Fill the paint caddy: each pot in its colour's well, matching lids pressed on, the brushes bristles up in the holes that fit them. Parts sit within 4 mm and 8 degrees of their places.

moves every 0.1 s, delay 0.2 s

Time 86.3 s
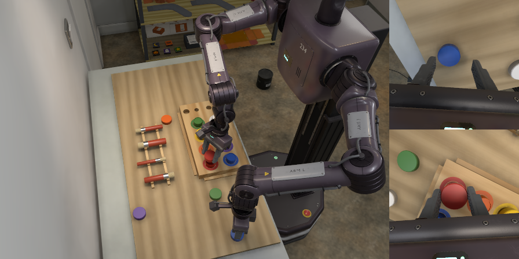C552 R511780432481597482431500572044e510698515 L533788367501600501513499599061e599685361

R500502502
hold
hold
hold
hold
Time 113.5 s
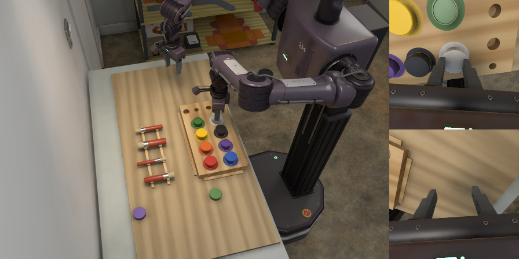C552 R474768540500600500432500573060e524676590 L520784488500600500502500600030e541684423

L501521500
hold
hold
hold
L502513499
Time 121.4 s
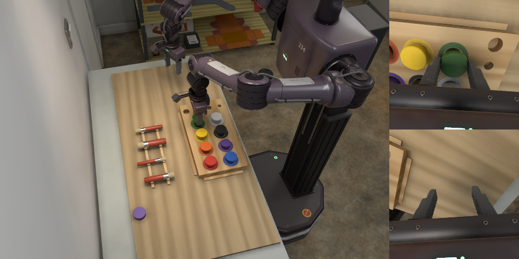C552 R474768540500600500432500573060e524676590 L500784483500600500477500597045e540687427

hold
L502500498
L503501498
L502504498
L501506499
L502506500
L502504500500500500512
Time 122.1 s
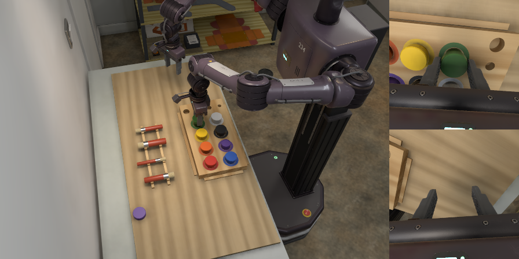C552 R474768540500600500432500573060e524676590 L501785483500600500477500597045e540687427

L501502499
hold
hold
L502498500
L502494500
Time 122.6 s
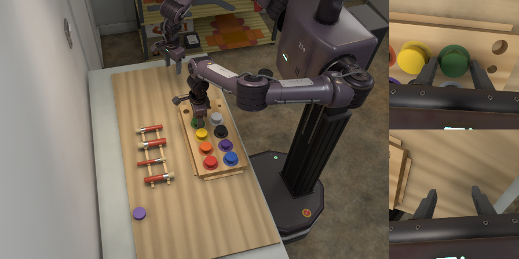C552 R474768540500600500432500573060e524676590 L501788483500600500477500597056e540688427

L501489499
L502489499
L502491499
hold
hold
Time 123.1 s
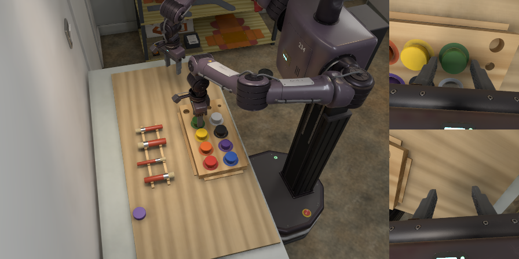C552 R474768540500600500432500573060e524676590 L501784483500600500477500597057e540687426

L501499500500500500474
hold
L502499499
hold
hold
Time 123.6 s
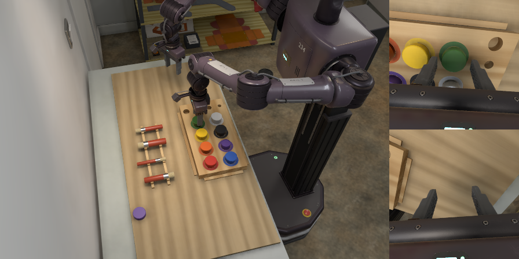C552 R474768540500600500432500573060e524676590 L501783483501600500477500597056e540686427

hold
hold
L501502500
L501506500
L502510499
L502514499
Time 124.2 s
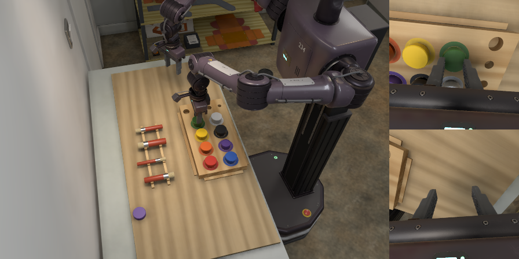C552 R474768540500600500432500573060e524676590 L501784483500600500477500597031e540686427

L502520499
L502523499
L502524499
hold
hold
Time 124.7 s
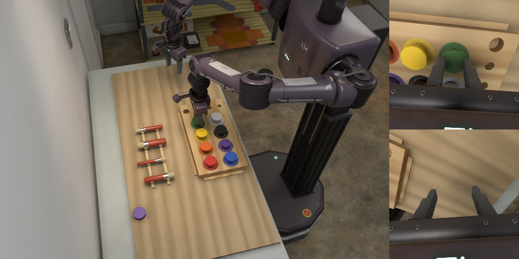C552 R475767540500600500432500573060e524676589 L501785483499600500476500597031e540687427

R498501499 L498501499500500500500
hold
hold
hold
L504501500
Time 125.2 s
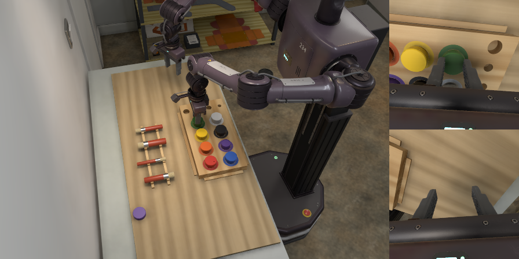C552 R473769540500600500432501573060e524676589 L499784483500600500476500597031e540687428

R503498500
hold
hold
L501494497
R501500498 L499489494500501501500
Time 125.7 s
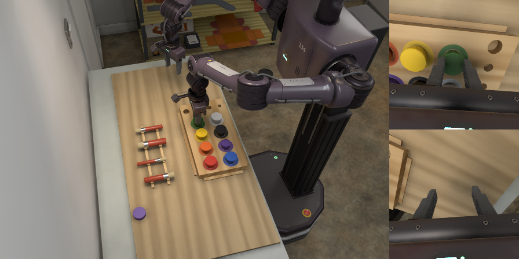C552 R474768540500600500432500573060e524676590 L500784483500600500476500597031e540687427

R501500492 L494489485500502502500
R501501484501498500500 L490493475499502504500
R500502473502494499500 L484496464499503505500
R500503463504489498472 L479498457499505506531
R499504455506483497500 L476499451499505507500
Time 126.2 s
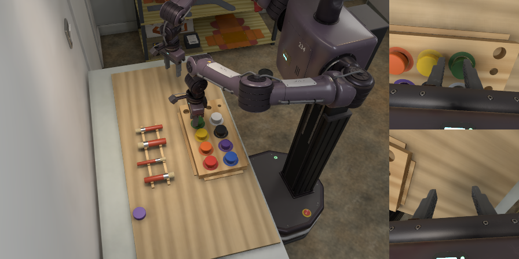C552 R474769535500600501430500571060e522676587 L496781475496600499479500598031e541684422

R498506451508478497500e473493438 L476499450499505508500
R498505451509475497500e477495431 L476500450499505508500
R498504453510473498500e484498429 L475500450499505508500
R498504456510472499500e491501430 L475501451499505508500
R498504459510472500500e497504432 L476502451499505508500
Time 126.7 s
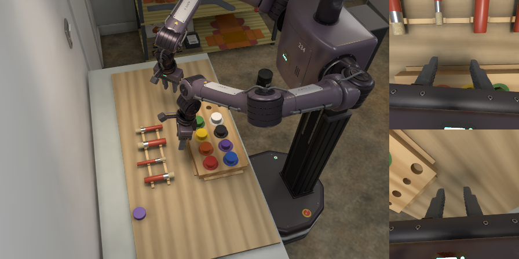C552 R472771510503599515408497540032e509673559 L482781449482598498489500599061e545681407

R497504460510473502500e503505435 L476502451499505508500
R496504461511473503500 L476502451500505508500
R496504461510473504500 L476503451500505507500
R495504461509473505500 L475503451500505508500
R495504462509473506500 L475503453500505508500
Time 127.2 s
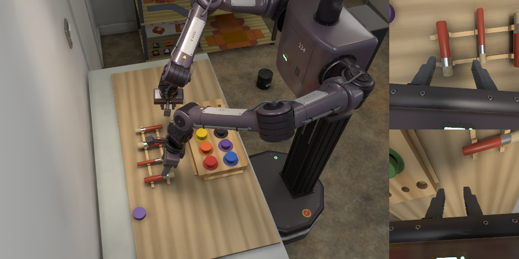C552 R470774488489593534401493487032e509674525 L467782422468595500498500600062e551682396

R495503463509473507500 L476504453500505508500
R494503463508473508500 L477504455500505508500
R494503463507472508500e515514474 L479505457500505507500
R494504463505472509500e508518484 L482506465500504506500
R494504463504473510500e505520489 L486506475500503505500
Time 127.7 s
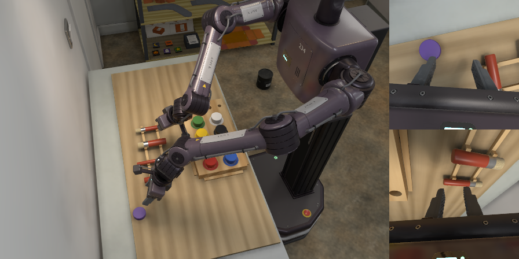C552 R466776465459584535422488438032e518678501 L453785395455589504508500600062e554688391

R494504463504473510500e504519493 L492508487500502503500
R495504461503473511500e501519496 L498509496e496521510
R496503461501473511500e498517503 L501506500
R497504461500473511500e494517506
R496504462498473511500e493516510 L502498502
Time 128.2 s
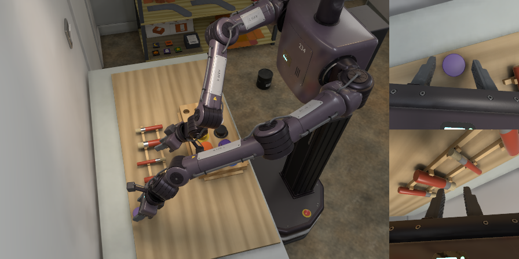C552 R463779443431572513467484407032e521687495 L447790385451587506513500599062e552698394

R497506463497474510500e492515511 Le498504505
R498505467497478509500e494513510
R499505474497482507500e497509506
R501509485498489504500e498512504
R501509493498495502500e500511501
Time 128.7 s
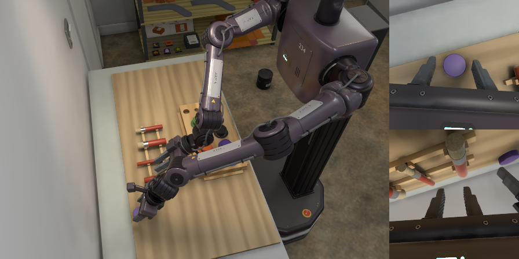C552 R461782423421558477514480403032e518693500 L448790384451587506512500599062e552698394

R501506498e501509500
hold
hold
hold
hold
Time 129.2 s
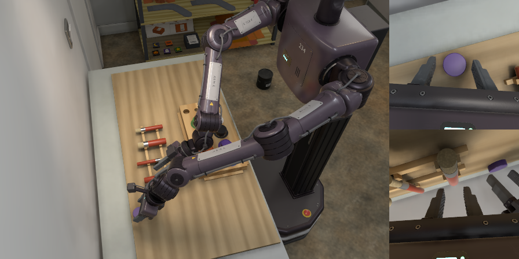C552 R461785419422555470522479405032e517697501 L448790384451587506513500599062e552699394

hold
R501500503
R500500504 L503498503
R500499504
hold
R501499502 L502498501
hold
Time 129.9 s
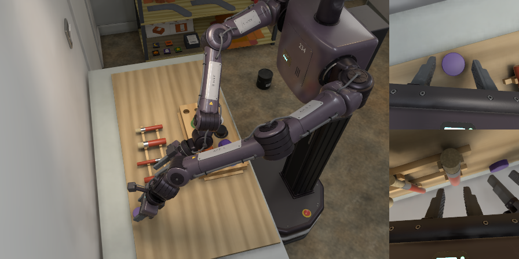C552 R461785420422555470522479405032e517697502 L448790385451587506513500599062e552698393

R501500501 L502499501
R501505499 L501503501
R502511496500499500500e503517499 L500508502
R502515496e503522501 L501510502
R501516498e504523501 L502510502
R501512499e504519501 L502507501
R502507500500500500468e504513499 L503504502500500500460
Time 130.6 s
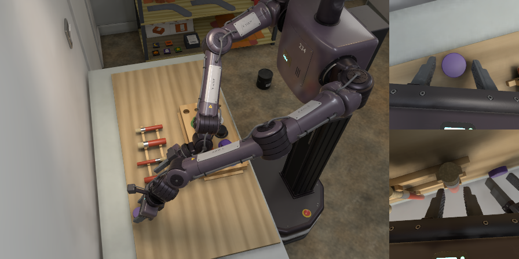C552 R461790419422555470522479405032e518703502 L447793385451587506513500599062e551701396

R501502501e503506498 L502500502500500501460
Re502504498 L502499502500500501460
L503499501
hold
L502498501500500500460
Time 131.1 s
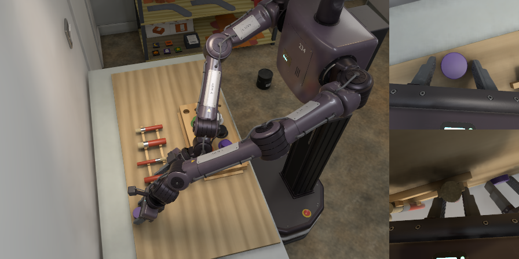C552 R461794418422555470522480405022e519708502 L447796385450586506513500599062e551703397

L502498502500500500490
L503498502500500500490
L503498502500500500490
R501492501
R502485502e495499508
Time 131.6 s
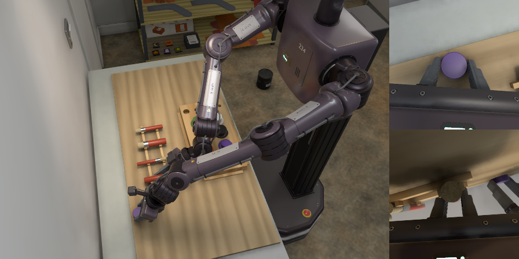C552 R461794418422555470522479405021e519708502 L447796385450586507513500599045e551703396

R503482506500501498500e492497512 L504493503
R506485513501503495500 L506486505499501500500
R511485521503505491500 L512484510500504500500
R516484530504507487500 L520487517500508500500
R521484539505508483500 L529488525500512499500
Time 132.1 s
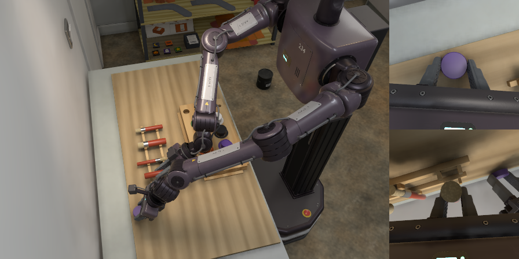C552 R462788420424558472520479404021e515705507 L448793386450586506513500599045e552701394

R525485545505510479500 L536486532500515499500
R526486548504512478500e491493523 L540487536500517500500
R527488548503512477500e492486522 L542489538501518500500e522489481
R528488548502512476500e492479525 L542489538501518499500e521494483
R529489548500513476500e492474528 L542490538500518499500e517492486
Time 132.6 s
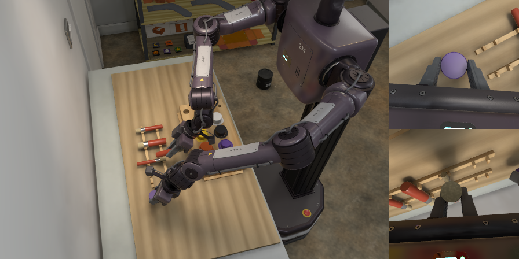C552 R472780438441579486501483401021e509701521 L461787397452587516532500595045e563689380

R529490548499514476500e494472535 L542490539500519500500e515490490
R529490548497514475500e497474540 L543491538500519500500e513490492
R530490547496514475500e500478547 L543492538500518499500
R530491546494513476500e505479549 L542493538500518499500
R530492545493514476500e509490555 L543493537500519500500
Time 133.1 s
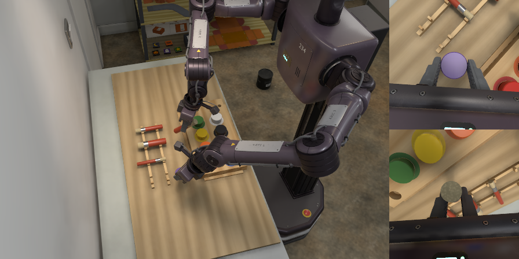C552 R487774463478597495472489405021e505688540 L484782418461586531563500578045e575683372

R530492545491514476500 L543494537501518500500
R529494543490514477500 L543495537501518499500e504504497
R528497542489515479500 L543496537500518499500
R524500537489513482500 L541498535500517500500
R520503531490511485500 L538501531500516500500
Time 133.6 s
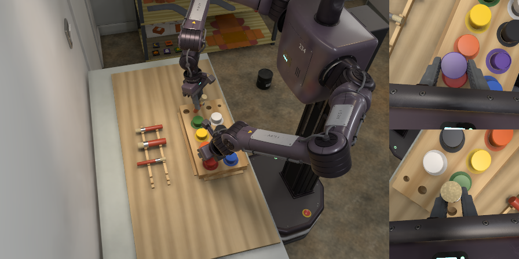C552 R504769489522596480442496418021e512685572 L510778440475586544587500549045e580681369

R514507521493508489500 L529504523500513500500
R509511512496505493500 L521507516500509500500
R505512505498502497500 L512510508
R502512502 L505512502501502500500
R501507500 L502508500500501500500
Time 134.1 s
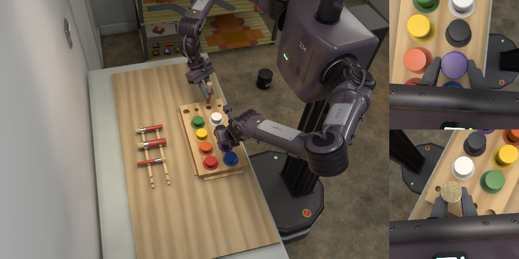C552 R513772504538583460428500431021e525692593 L528779455488587548597500524045e578682370

hold
hold
hold
hold
hold
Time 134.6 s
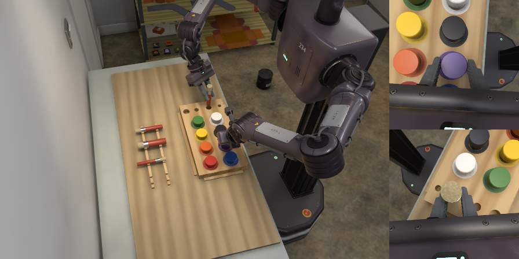C552 R513776505539583459427500431021e525693593 L529783456489587548597500523045e576684370

R501500499 L500500499
R501499498 L499500498
R501499498
hold
hold
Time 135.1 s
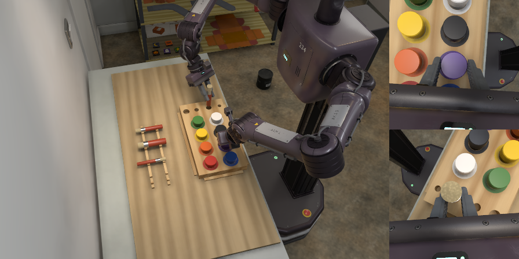C552 R513776504539583459427500431021e525693593 L528783455489587548597500523045e576684370

L501500500
L500502500
L500504501
L501506500
L501506500
L501505500500500500512
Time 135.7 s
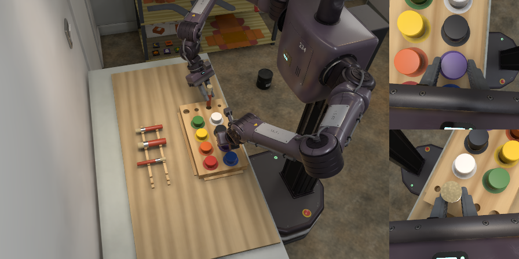C552 R513776504539583459427500431021e525693592 L528784456489587548597500523045e576685371

hold
hold
hold
hold
hold
